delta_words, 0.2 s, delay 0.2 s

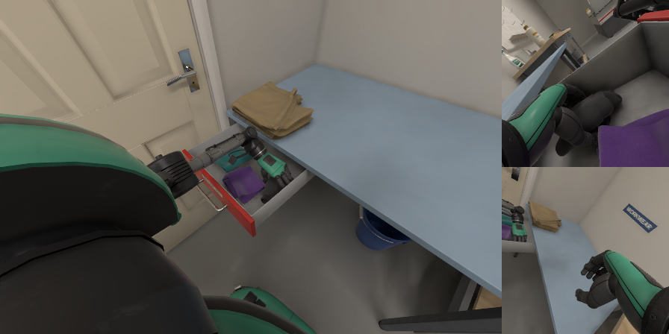R 390 190 73, 1 97 26, 5 -26 96, 30, tips 15 24 124, 21 69 125, 4 69 125, -13 70 122, -28 72 109. L 55 608 415, 18 97 -18, -72 26 64, 67, tips 16 -4 124, 21 -87 125, 4 -85 125, -12 -87 122, -27 -89 109. Base. Head 38 44. Camera 1302, -5 76 65, 100 7 0

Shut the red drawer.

R right 1 near 1 tipaway 0 open 1t500500500i500500500m500500500r500500500l500501500 L right 2 up 2 near 2 cw 1 close 5t500493501i500506500m500501499r500507500l500507500 B500500500 E499500
